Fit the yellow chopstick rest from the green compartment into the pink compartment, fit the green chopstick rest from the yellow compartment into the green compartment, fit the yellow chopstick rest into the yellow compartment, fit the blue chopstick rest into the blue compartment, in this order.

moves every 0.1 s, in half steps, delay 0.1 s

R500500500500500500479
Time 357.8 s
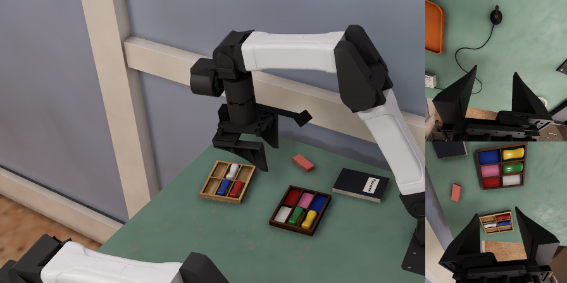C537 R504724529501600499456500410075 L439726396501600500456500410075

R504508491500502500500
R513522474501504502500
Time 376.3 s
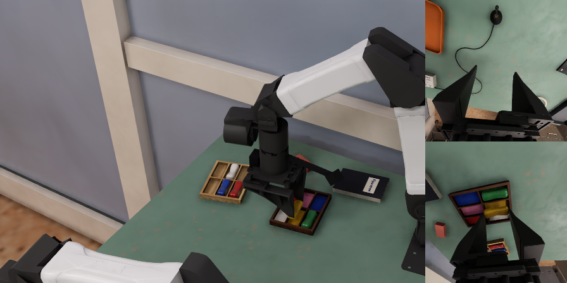C537 R515744511493600500448496415049 L439726396501600500456500410075

R504514493498496499500
R504520491
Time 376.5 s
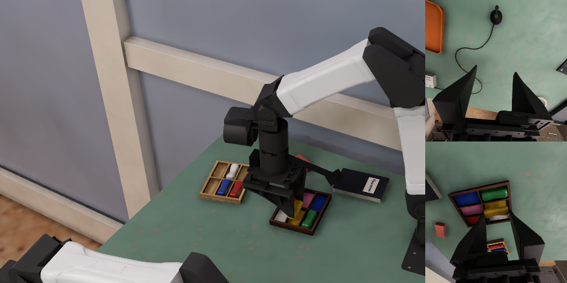C537 R515744511493600499448496415049 L439726396501600500456500410075

R503522495
R501522496
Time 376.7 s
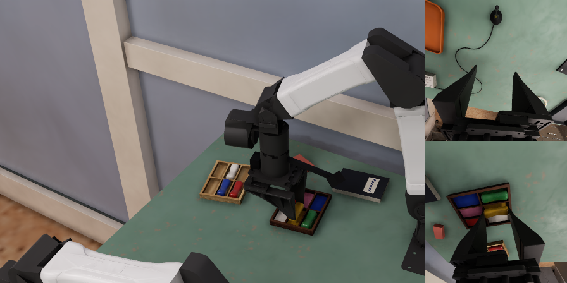C537 R516745510493600499449495414049 L439726396501600500456500410075

R501520498
R501514498
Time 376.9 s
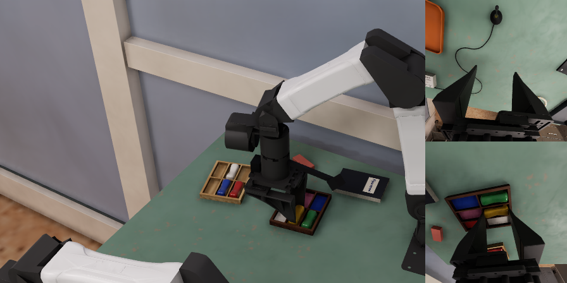C537 R516747510493600499449496414049 L439726396501600500456500410075

hold
hold
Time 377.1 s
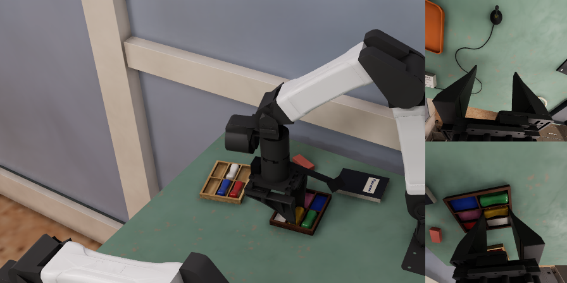C537 R516748510493600499449496414049 L439726396501600500456500410075

R501504498500500500510
R498498499500500500504
R498492499
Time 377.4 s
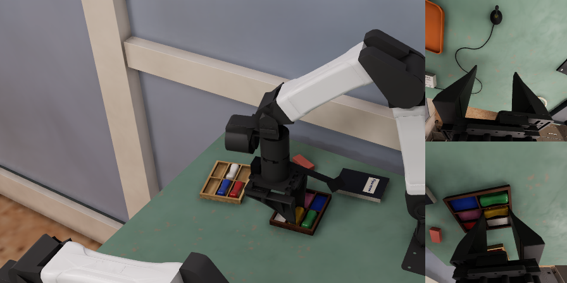C537 R516748510493600499449496414050 L439726396501600500456500410075

R496484499
R486468505
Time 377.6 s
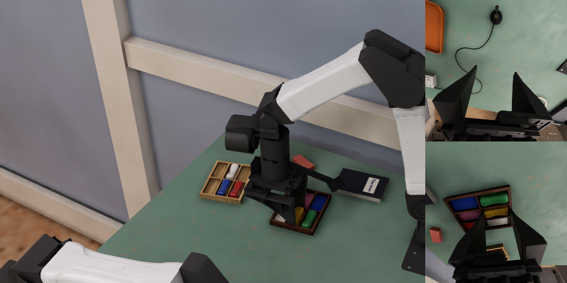C537 R516747510493600499449496414053 L439726396501600500456500410075

R474452514499498502500
R453450523499496502500
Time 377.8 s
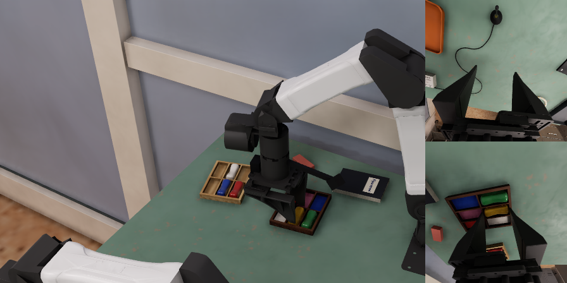C537 R516745511494600499449496414053 L439726396501600500456500410075

R436458533500494500500
R427470541501494498500
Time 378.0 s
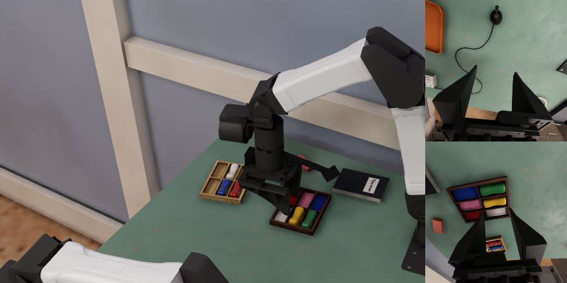C537 R512741512492600499450495413053 L439726396501600500456500410075

R420478547499494498500
R411484555498492499500
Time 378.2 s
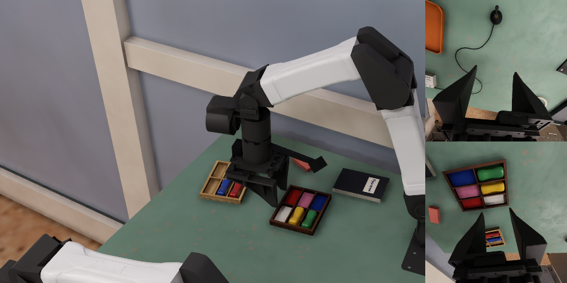C537 R505738515493600499452496413053 L439726396501600500456500410075

R402490566500492500500
R406500568501490498500
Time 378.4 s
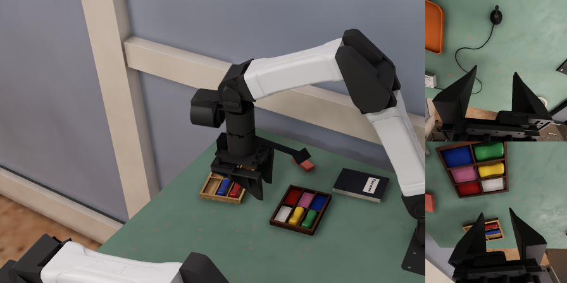C537 R498736520493600499453495412053 L439726396501600500456500410075

R414512569499490498500
R431526559
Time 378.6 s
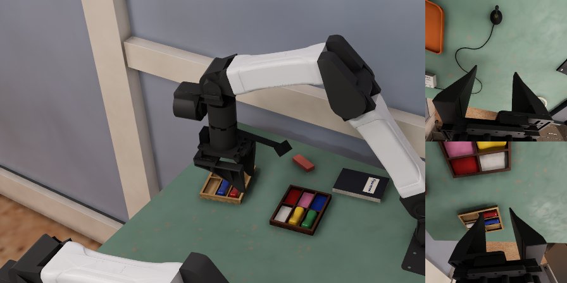C537 R489735526492600499456496410053 L439726396501600500456500410075

R450534549497494495500
R473536532
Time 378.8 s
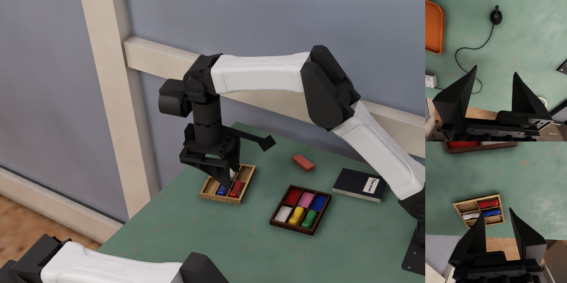C537 R481737532491600499458495409053 L439726396501600500456500410075

R486532521499496496500
R496522509
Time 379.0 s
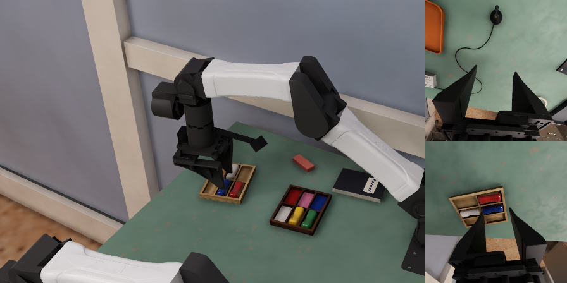C537 R479739534492600499459496409053 L439726396501600500456500410075

R497508503
hold
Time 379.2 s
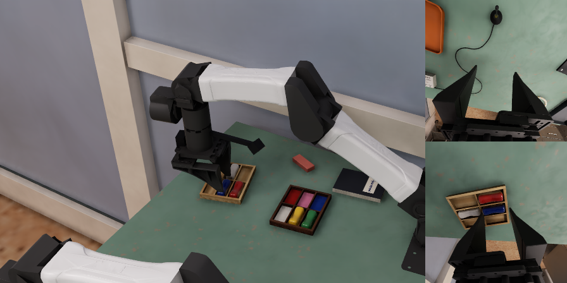C537 R478743536494600498460496408053 L439726396501600500456500410075

R498496508
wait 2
R499500504499502502500
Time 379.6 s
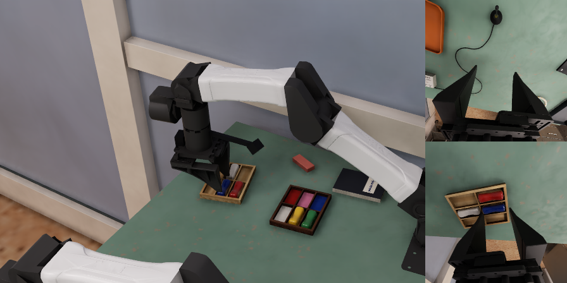C537 R478743536494600498460496408053 L439726396501600500456500410075

R502506507
R506512508502504501500
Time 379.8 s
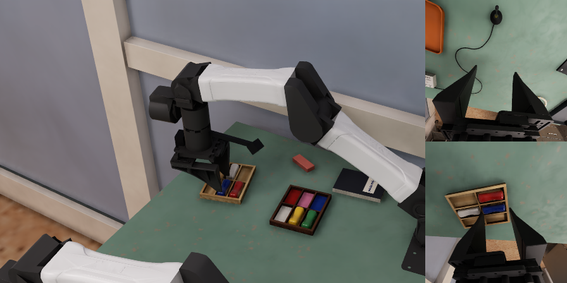C537 R478743536493600498460496408053 L439726396501600500456500410075

R508514508502506501500
R505508505
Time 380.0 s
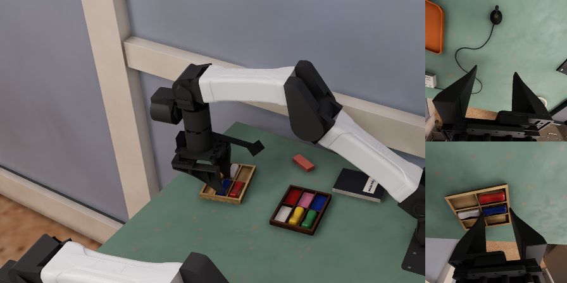C537 R478745537494600499459496409053 L439726396501600500456500410075

hold
hold
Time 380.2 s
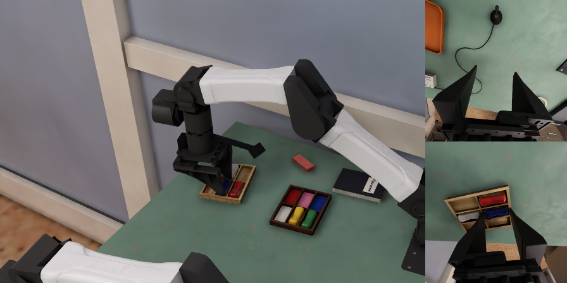C537 R479746537494600499458496409053 L439726396501600500456500410075

hold
R499498504
R499502504
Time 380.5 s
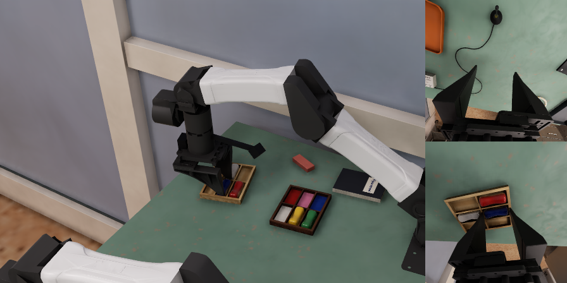C537 R479746537494600498458496409053 L439726396501600500456500410075

hold
hold
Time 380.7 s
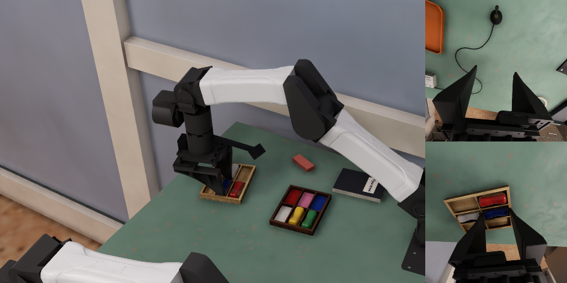C537 R479747537494600498458496409053 L439726396501600500456500410075

hold
R501496504
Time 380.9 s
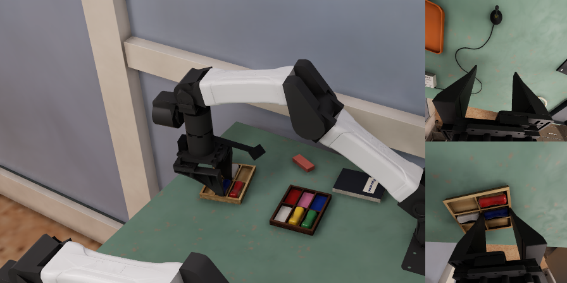C537 R479747537494600498458496409053 L439726396501600500456500410075

R500496506
hold
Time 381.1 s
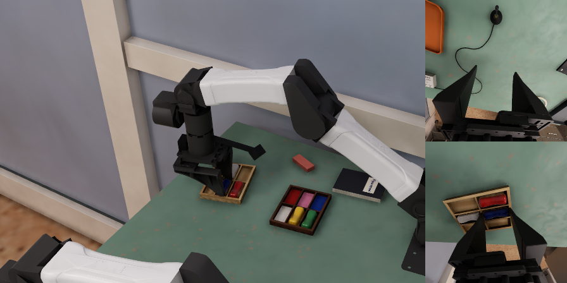C537 R479747537494600499458496409052 L439726396501600500456500410075

R499496504502500501492
hold
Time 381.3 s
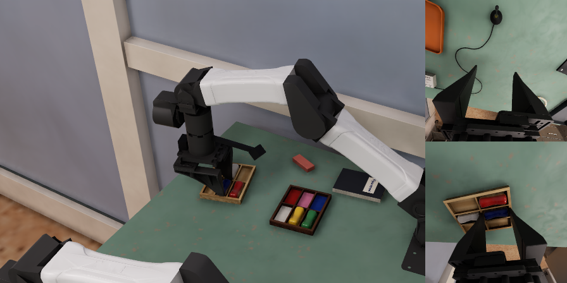C537 R479747537494600499458496409053 L439726396501600500456500410075

R498496506
hold
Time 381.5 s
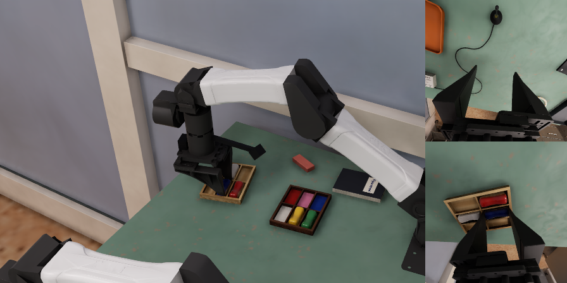C537 R479747537494600499458497409049 L439726396501600500456500410075

hold
R498494501500500500494
R498488499
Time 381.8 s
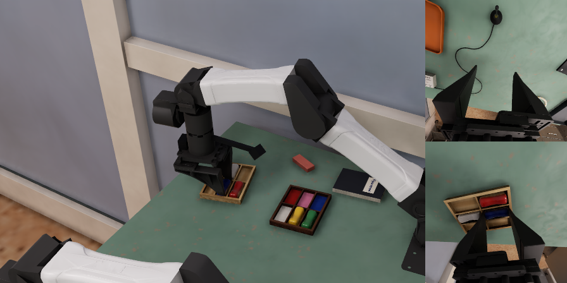C537 R479747537494600499458496409049 L439726396501600500456500410075

R504468501
R515452500
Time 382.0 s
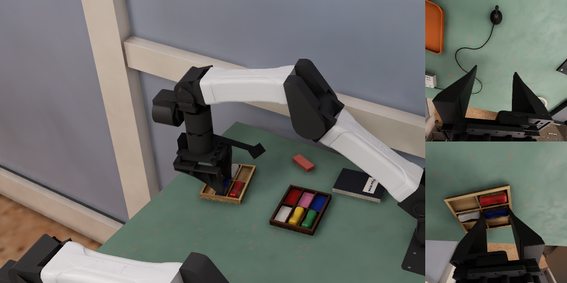C537 R478746536494600499458496409049 L439726396501600500456500410075

R537448493498504499500
R559452487
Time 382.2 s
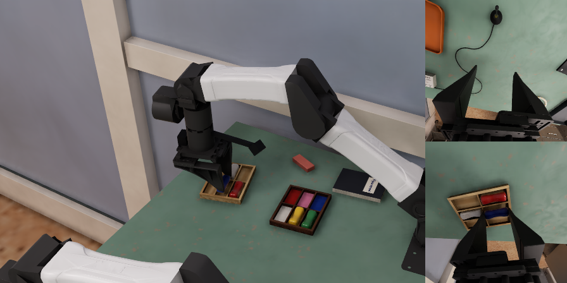C537 R479743537494600499458496409049 L439726396501600500456500410075

R581458482499506502500
R588464480501508502500
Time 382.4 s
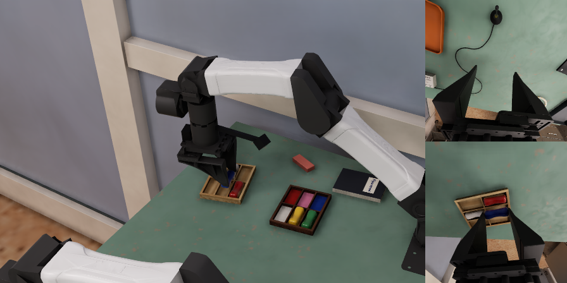C537 R484740536495600498457496410049 L439726396501600500456500410075

R600476472501508502500
R611490463499508502500
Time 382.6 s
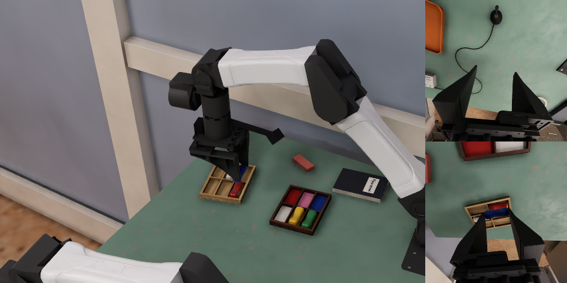C537 R491736534495600498455496411049 L439726396501600500456500410075

R619504457499508502500
R615512456499508502500
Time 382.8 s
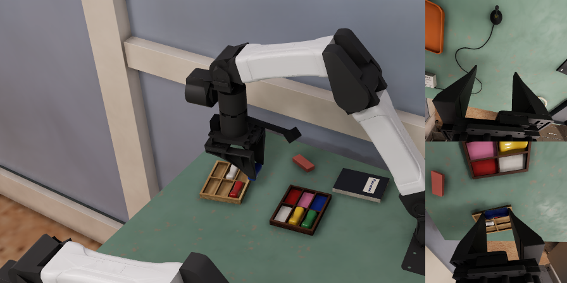C537 R500735531494600498454496412049 L439726396501600500456500410075

R607518455
R597520459498506499500
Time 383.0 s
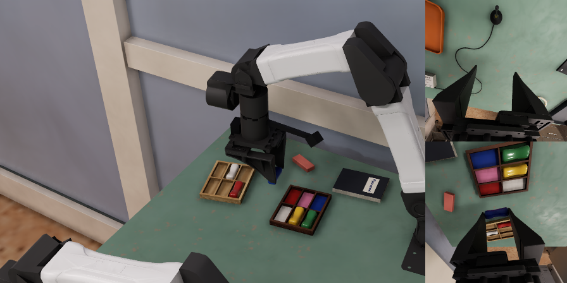C537 R510735528494600499452496413049 L439726396501600500456500410075

R582524463498506499500
R566528470
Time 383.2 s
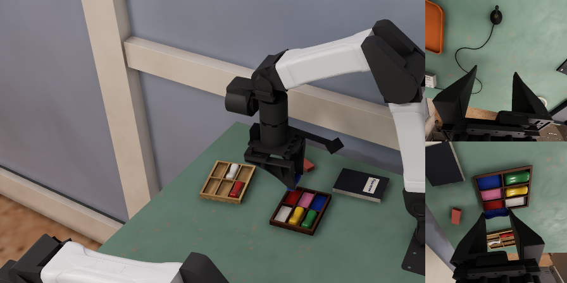C537 R519737524494600498451495413049 L439726396501600500456500410075

R542526480
R526522488
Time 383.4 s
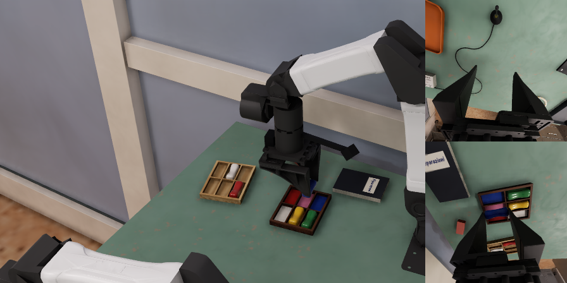C537 R525739521495600498450495414049 L439726396501600500456500410075

R512516495
R505510497499502502500
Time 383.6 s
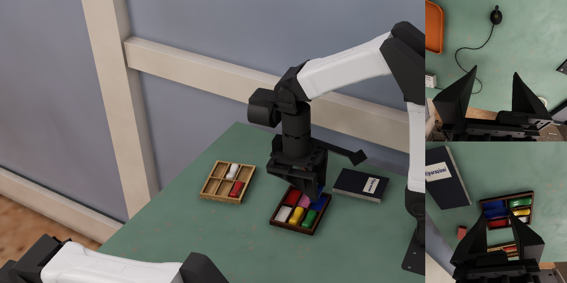C537 R528741520494600498449495414049 L439726396501600500456500410075

hold
hold
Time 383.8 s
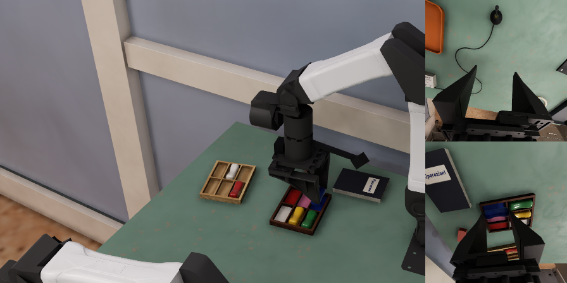C537 R529742520494600498449495414049 L439726396501600500456500410075

hold
R501510504501504502500
R504520509504506501500
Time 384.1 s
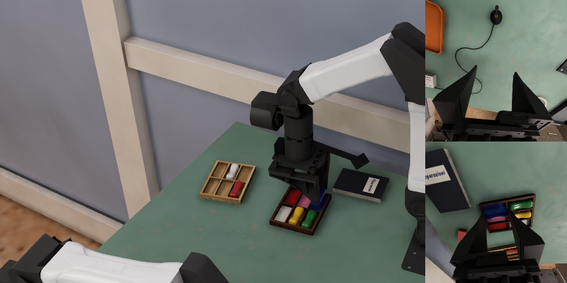C537 R529743520494600498449495414049 L439726396501600500456500410075

R504526509504504501500
R502524507
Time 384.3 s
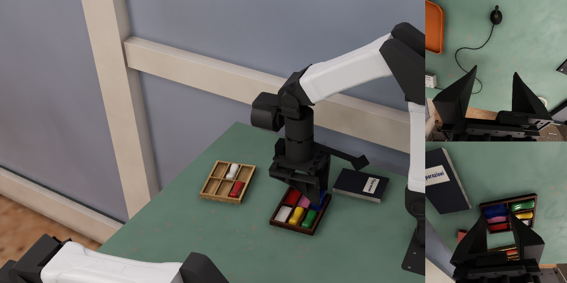C537 R529744521494600499448496415049 L439726396501600500456500410075

R501524502
R502522501
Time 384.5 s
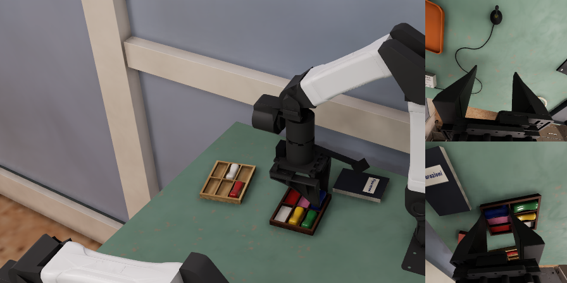C537 R529746521493600500447496415049 L439726396501600500456500410075

hold
R504510501
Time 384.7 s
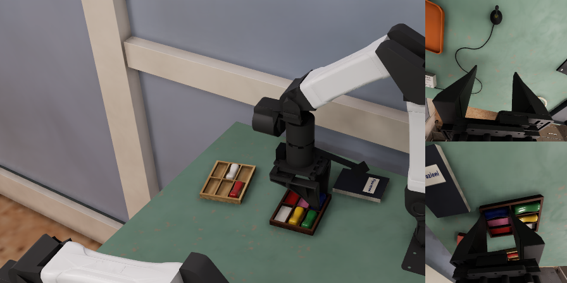C537 R529748521493600500448496415049 L439726396501600500456500410075

hold
hold
R502506501500500500510
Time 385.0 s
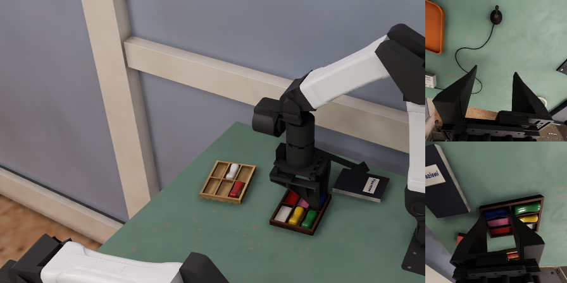C537 R529748521493600500447496415049 L439726396501600500456500410075

R500500500500500500504
R499494502
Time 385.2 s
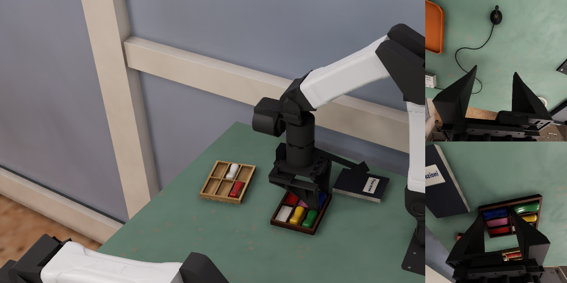C537 R529748521493600500448496415058 L439726396501600500456500410075

R501486504
R499466504
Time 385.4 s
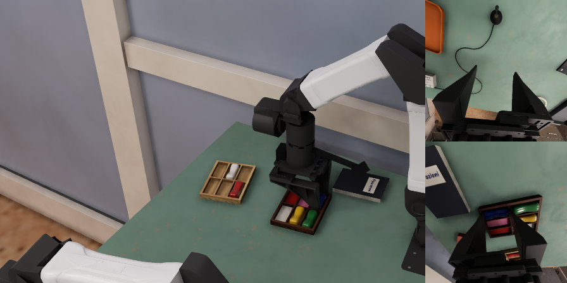C537 R529747521493600499448496415053 L439726396501600500456500410075

R497446505
R497426505
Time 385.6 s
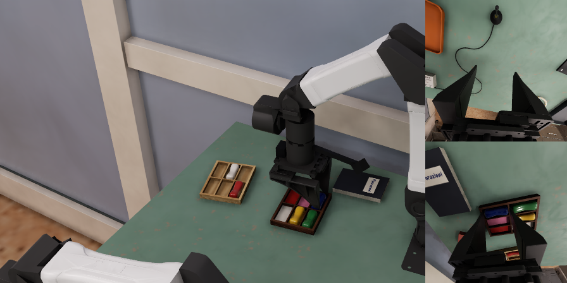C537 R529746521494600499448496415053 L439726396501600500456500410075

R499414504501500502523
R501412502502500501500
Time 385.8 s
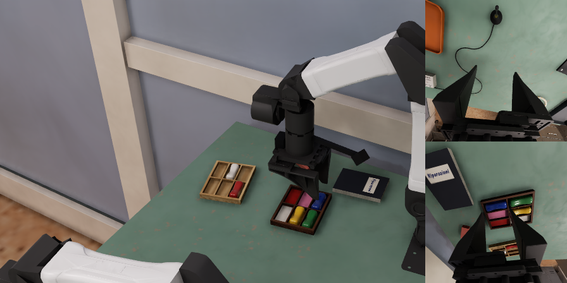C537 R529738521493600499447496415053 L439726396501600500456500410075

R504418501
R504440501
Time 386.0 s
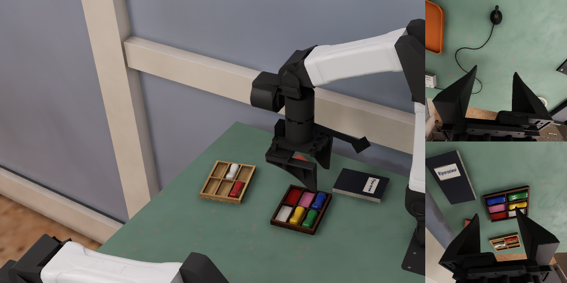C537 R529731521493600500448496415075 L439726396501600500456500410075

R504462501501502498500
R504480501
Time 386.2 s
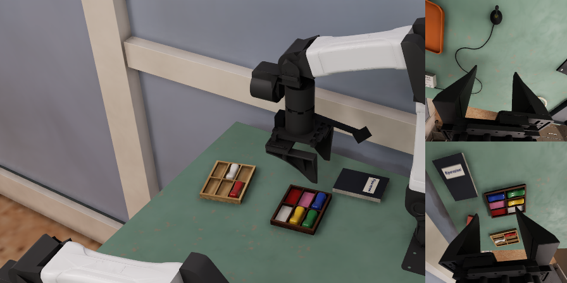C537 R529726521493600500447496415075 L439726396501600500456500410075

hold
hold
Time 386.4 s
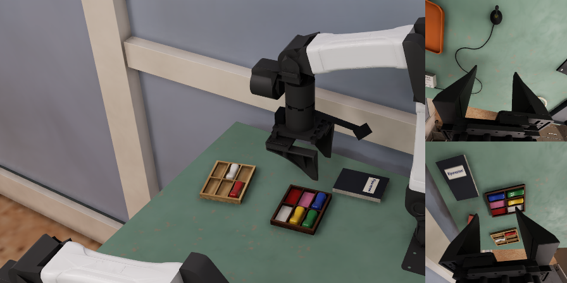C537 R529725521494600500447497415075 L439726396501600500456500410075

hold
hold
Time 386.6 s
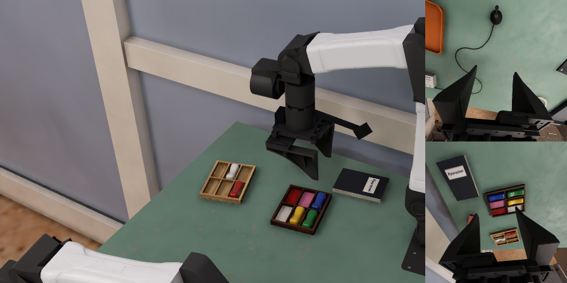C537 R529725521494600500447497415075 L439726396501600500456500410075

hold
hold
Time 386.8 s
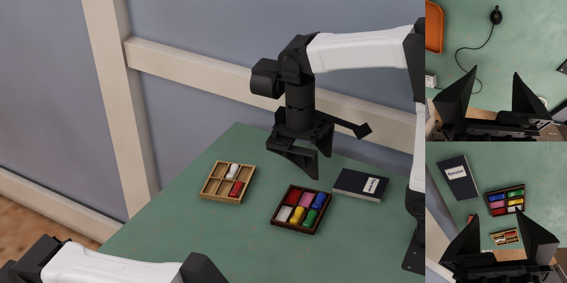C537 R529725521494600500447497415075 L439726396501600500456500410075

hold
hold
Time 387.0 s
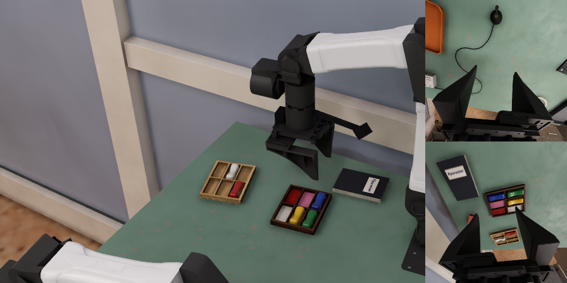C537 R529725521494600500447497415075 L439726396501600500456500410075

hold
hold
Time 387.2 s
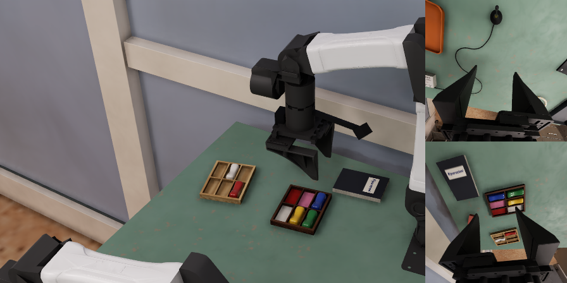C537 R529725521494600500447497415075 L439726396501600500456500410075

done
